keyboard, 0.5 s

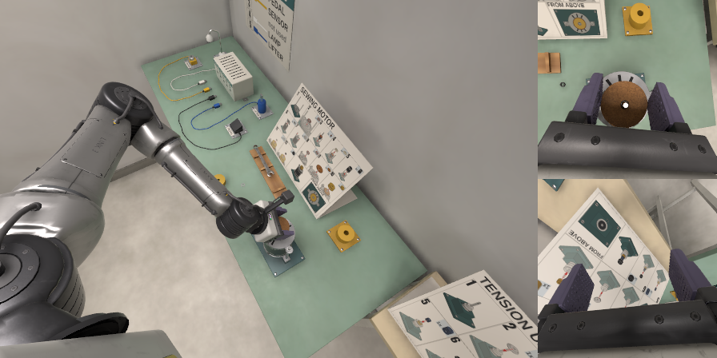R 479 623 -311, 12 98 13, -99 13 -2, 94. L 39 676 230, 65 74 17, 26 0 -97, 56. Base. Head 45 61. Camera 1731, 0 88 48, 100 0 0

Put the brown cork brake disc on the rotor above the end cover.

L> f30 x10
